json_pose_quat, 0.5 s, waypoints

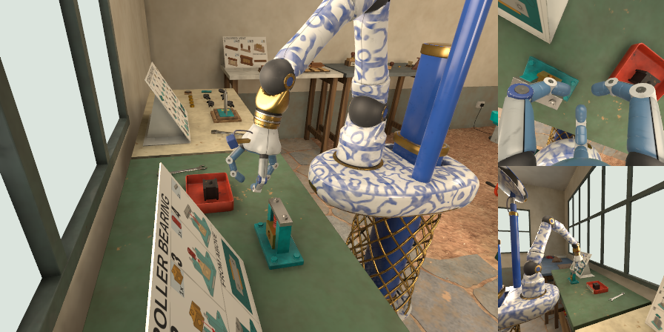R 471 200 137, 20 4 -98, -1 -100 -5, 35, tips 0 -25 132, 22 13 133, -22 13 132. Base. Camera 624 802 508, -21 -86 -46, -97 22 2
{"arm": {"position": [0.471, 0.200, 0.137], "rotation": [0.022, -0.994, 0.010, -0.103], "gripper": 0.035, "thumb": [0.000, -0.025, 0.132], "index": [0.022, 0.013, 0.133], "middle": [-0.022, 0.013, 0.132]}, "base": [0.000, 0.000, 0.000]}

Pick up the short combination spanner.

{"arm": {"position": [0.558, 0.030, 0.128], "rotation": [0.066, -0.954, 0.209, -0.204], "thumb": [0.000, -0.025, 0.133], "middle": [-0.022, 0.012, 0.133]}}
